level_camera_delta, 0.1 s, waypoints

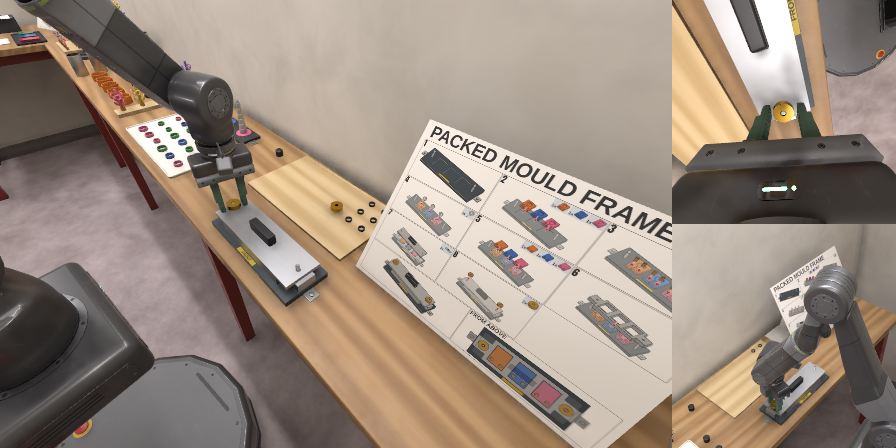R -215 426 503, 0 100 0, -86 0 -51, 37. Camera 482, 1 69 72, 100 -2 0

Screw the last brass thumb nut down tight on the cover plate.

R500493501500499500500
